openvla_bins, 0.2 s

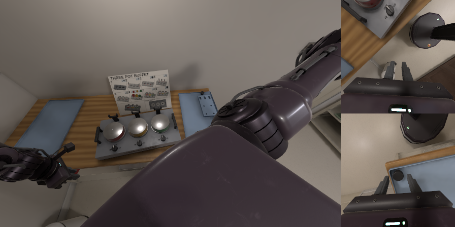R 383 199 728, 0 57 82, -100 -5 3, 51. L -410 259 483, 0 57 82, 75 54 -37, 20. Base. Head -45 55. Camera 762, 0 -57 -82

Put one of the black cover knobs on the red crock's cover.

128 132 135 128 128 128 117 128 128 128 128 128 128 46 128 128 128 128 128
